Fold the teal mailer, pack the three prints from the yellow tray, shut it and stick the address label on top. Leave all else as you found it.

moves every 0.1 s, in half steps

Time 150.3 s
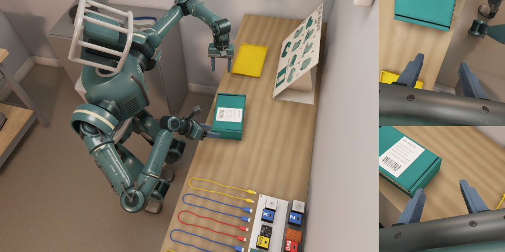C554 R494766428573564522551469420060e421754353 L505760509497599486402500521060e467717581

done
